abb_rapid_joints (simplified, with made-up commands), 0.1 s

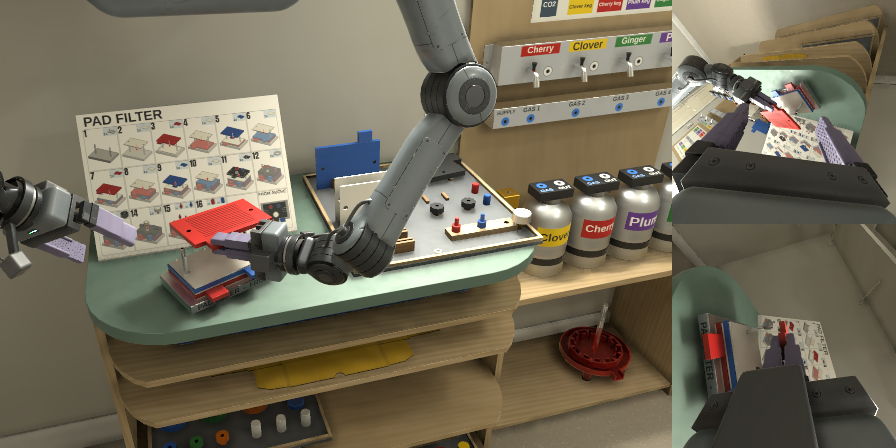R joints -8 28 -106 73 53 38 -66, 19 21 131, 43 90 -4, 5 2 100, 8. L joints -51 63 -90 117 57 11 30, -139 175 244, 41 -54 -73, 35 84 -43, 94. Torso joints 739. Base. Camera -953 -77 735, 85 -9 -51, -12 -99 -1
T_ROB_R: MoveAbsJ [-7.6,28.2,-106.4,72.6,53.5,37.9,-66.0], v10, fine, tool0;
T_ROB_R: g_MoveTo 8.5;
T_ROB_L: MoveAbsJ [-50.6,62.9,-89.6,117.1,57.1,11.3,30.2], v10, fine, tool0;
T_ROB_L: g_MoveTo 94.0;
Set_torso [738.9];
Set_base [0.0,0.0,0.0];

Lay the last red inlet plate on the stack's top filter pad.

T_ROB_R: MoveAbsJ [-10.2,23.3,-104.3,63.8,54.6,43.2,-65.4], v400, fine, tool0;
T_ROB_R: g_MoveTo 0.0;
T_ROB_L: MoveAbsJ [-50.6,62.9,-89.6,117.1,57.0,11.3,30.2], v10, fine, tool0;
Set_base [-0.1,0.1,0.0];
